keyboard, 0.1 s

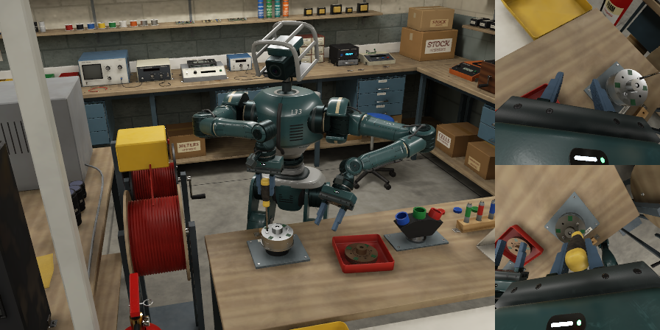R 37 713 1354, 0 100 0, -95 0 32, 29. L 228 808 1291, -45 70 -55, -77 0 63, 52. Base. Camera 962, -1 42 91, 100 3 0

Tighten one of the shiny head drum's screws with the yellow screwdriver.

R> a1 f1 e10 x29
